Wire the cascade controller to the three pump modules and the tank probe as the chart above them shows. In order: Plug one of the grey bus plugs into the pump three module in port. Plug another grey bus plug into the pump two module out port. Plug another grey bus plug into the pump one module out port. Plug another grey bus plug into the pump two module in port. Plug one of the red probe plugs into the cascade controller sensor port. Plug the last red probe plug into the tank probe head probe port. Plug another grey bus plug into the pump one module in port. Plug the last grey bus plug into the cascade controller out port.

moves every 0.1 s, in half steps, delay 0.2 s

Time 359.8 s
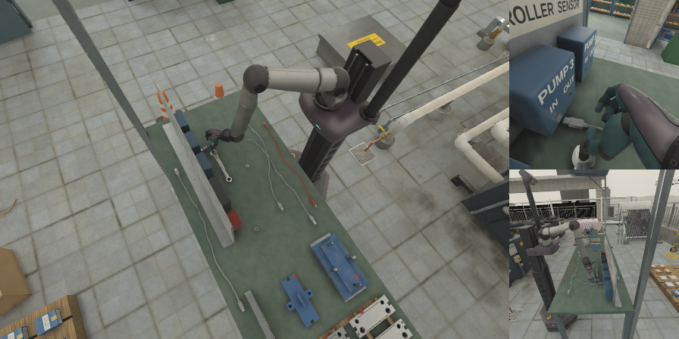C564 R450798432457588480452497588016t517525607i517569607m506544574r490540566l479539559e509670424

R500500500t501504500i501496501
R489508494t501505498i501496499m500500499
R476520487t500503500i500497500m500500501
R470530484497500500500t500505498i500494497m500500499r500500499l500501499
R473538484t500500501i500500501m500500501r500500501l500500501
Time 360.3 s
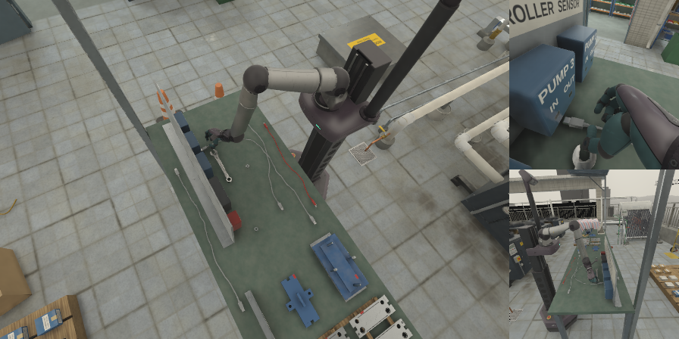C564 R448799431457588480452497588010t517529606i518565607m506544574r490540566l479539559e509671423

R482540490t500503498i501495498m500500499r500500499l500500499
R489538494t500498501i500502501m500500501r500500501l500500501
R496526499
R500514500
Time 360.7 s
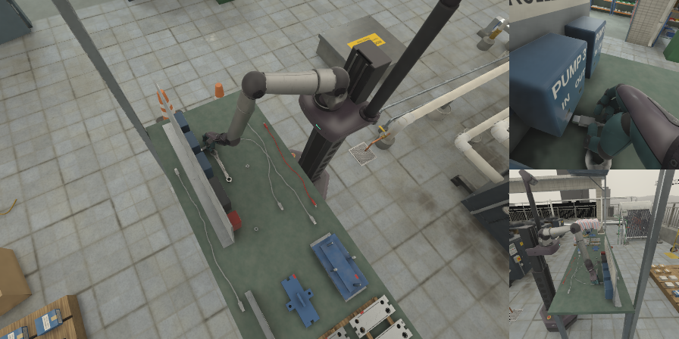C564 R445805429457588479452498588006t517532605i518562606m506544574r490540565l479539559e507678423

hold
Rt499498500
Rt499504500i500496500
hold
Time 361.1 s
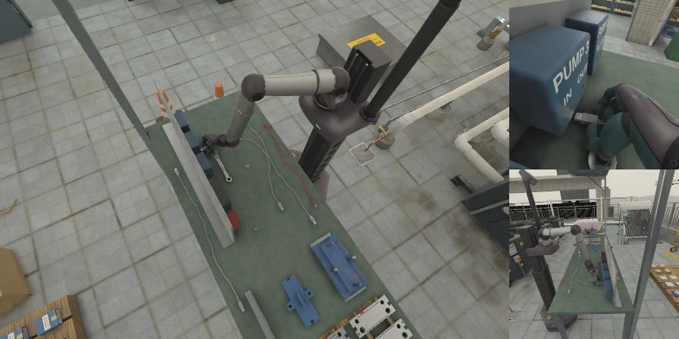C564 R445806429457588478452498588009t518530606i518564607m506544574r490540566l479539560e507679423

Ri500496500
Rt499501500i500500501
Rt500504497i501494497m500500499r500500498l500500499
Rt501511494i503487493m500500497r500500497l501500497
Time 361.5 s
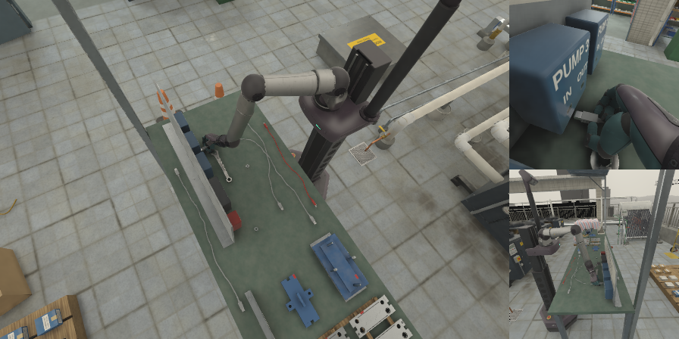C564 R445807429457588479452498588004t518533606i518562608m506544574r490540566l479539560e507679423

Rt501514492i503485491r500500497
R507496504t501509495i502490494m500500497r500500497l501501497
R513494507t500508497i499492496m500500497r500500497l501500497
R516486510i499492496m500500497r500500497l500500498
